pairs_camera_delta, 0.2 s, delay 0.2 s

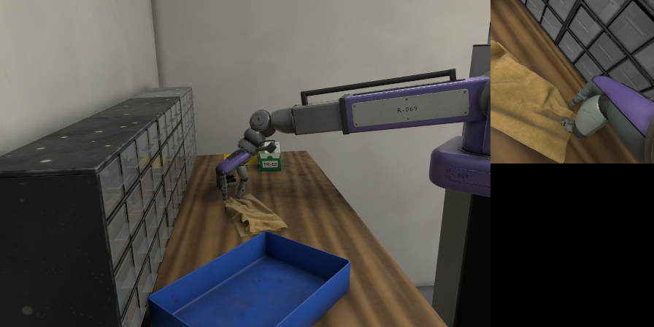R -41 93 1112, 2 96 26, -93 11 -35, 10, tips 15 27 122, 15 68 123, 6 36 87, -8 31 78, -18 32 71. Camera 423, -3 -96 -28

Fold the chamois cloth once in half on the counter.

position x=+0 y=+0 z=+0 grip=-8 thumb thumb_x=+0 thumb_y=+5 thumb_z=+0 index index_x=+1 index_y=-6 index_z=-1 middle middle_x=+0 middle_y=+0 middle_z=+1 ring ring_x=+0 ring_y=+0 ring_z=-1 little little_x=+0 little_y=+0 little_z=+1
